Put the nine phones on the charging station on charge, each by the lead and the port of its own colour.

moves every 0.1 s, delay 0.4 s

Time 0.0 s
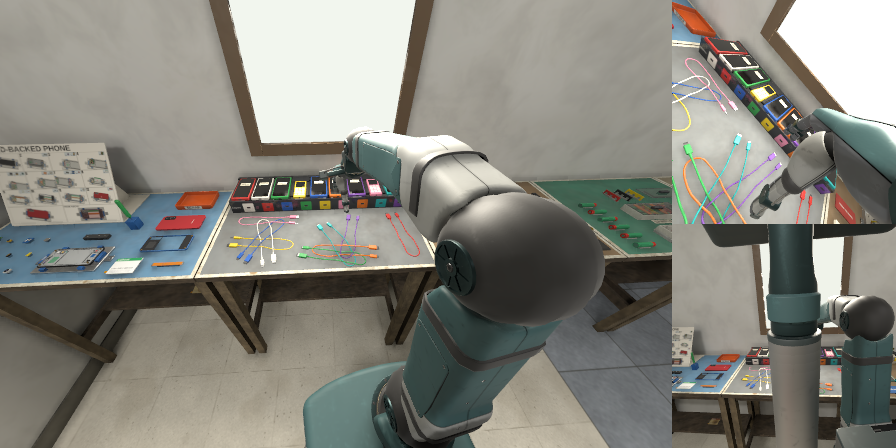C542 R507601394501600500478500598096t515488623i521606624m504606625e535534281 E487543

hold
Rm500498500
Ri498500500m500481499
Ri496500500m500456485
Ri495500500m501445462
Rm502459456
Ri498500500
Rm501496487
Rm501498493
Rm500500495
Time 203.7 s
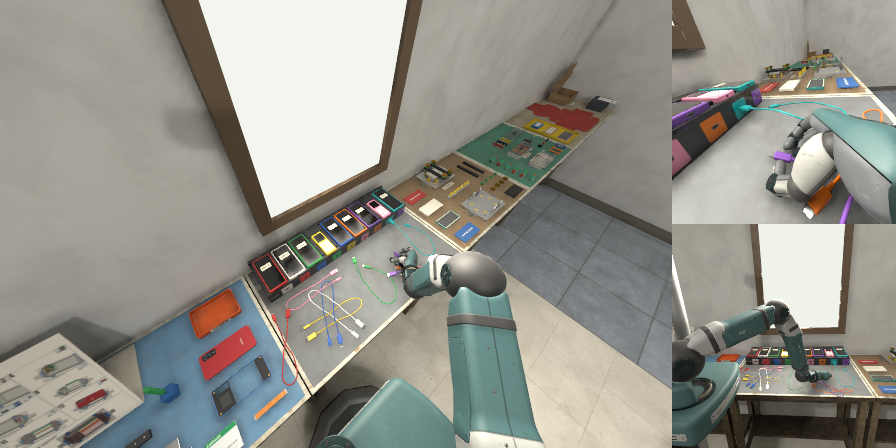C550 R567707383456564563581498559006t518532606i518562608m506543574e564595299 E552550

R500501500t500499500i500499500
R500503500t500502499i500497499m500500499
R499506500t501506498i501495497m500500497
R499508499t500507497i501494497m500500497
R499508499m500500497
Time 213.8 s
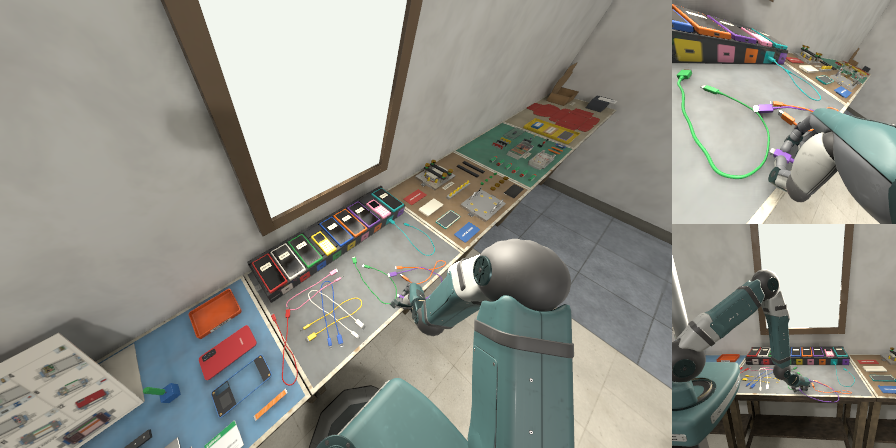C550 R562705335475596514549500587002t519535606i519556608m506545563e561568288 E552550

R481504505499488494500
R487507503499492496500
R491509502499494498500
R493509501500496498500
R496506500500497499500t501512494i502488494m500500501
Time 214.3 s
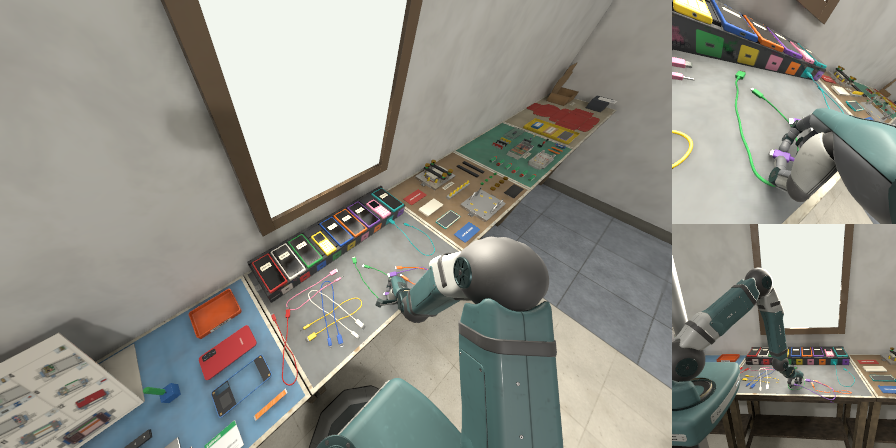C550 R550706338487599502521500598002t519534607i518556608m507545562e554568288 E552550

R498505500t501514493i503487493
Rt501516492i502485491
Rt502517491i500484490
Rt503519489i503483489
Ri504482489
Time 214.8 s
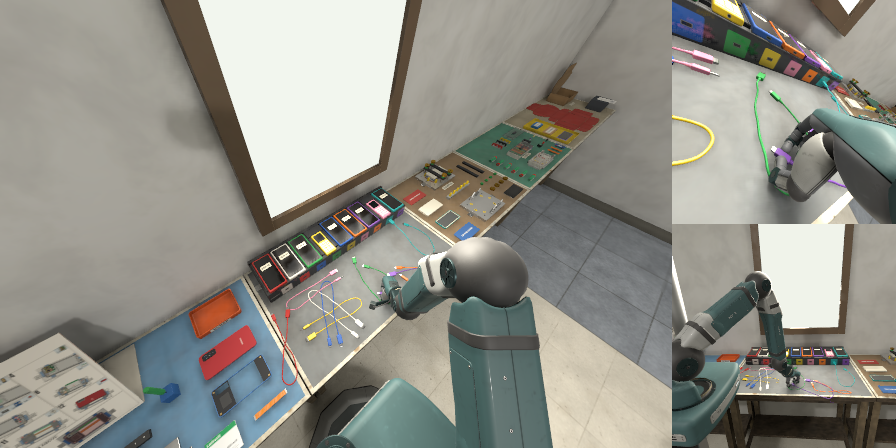C550 R547708339490599501514500599001t518535606i522556608m506545562e552570290 E552550

hold
hold
hold
hold
R500500500500500500500
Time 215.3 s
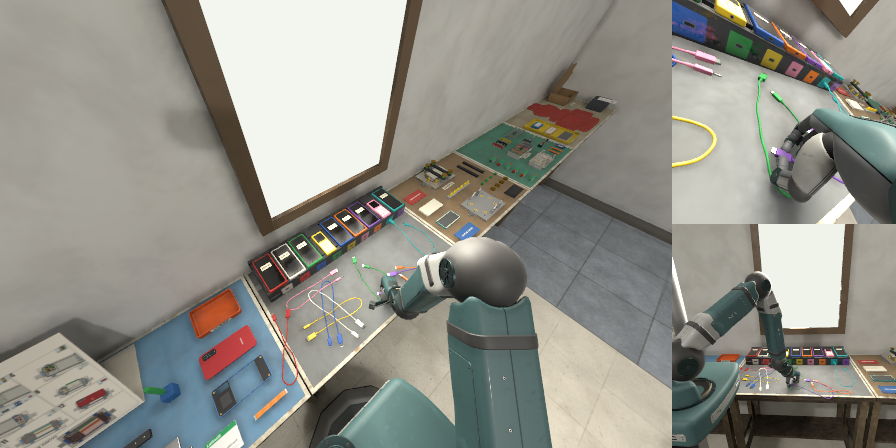C550 R547708340490599502514500599000t517536605i519555607m506545563e552570290 E552550

hold
hold
hold
R500500500500500500500
hold
hold
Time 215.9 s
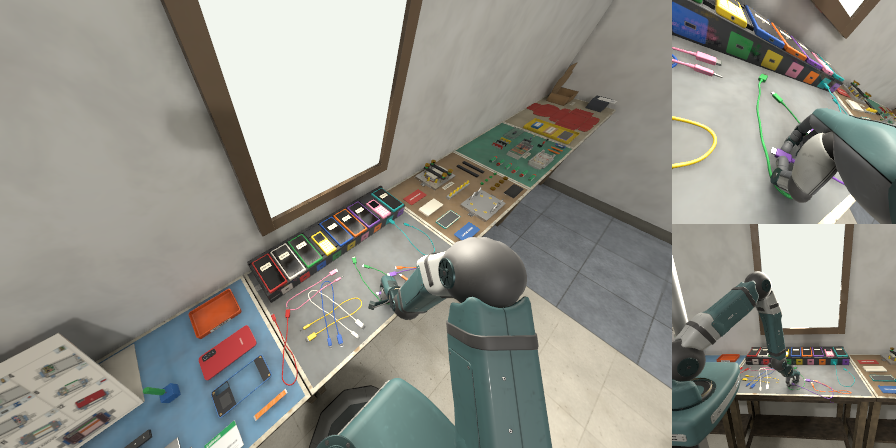C550 R546708339490599502513500599000t517536606i519555607m506545563e551570290 E552550

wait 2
Rt502510495i502490495
Rt500501500i500499500
Rt500498500i500502500
Rt500496501i499504500
Rt500492499i499509499m500499503
Rt501491500i499510499m500499506
Rt501492500
Rt501497501i499502500m500500506
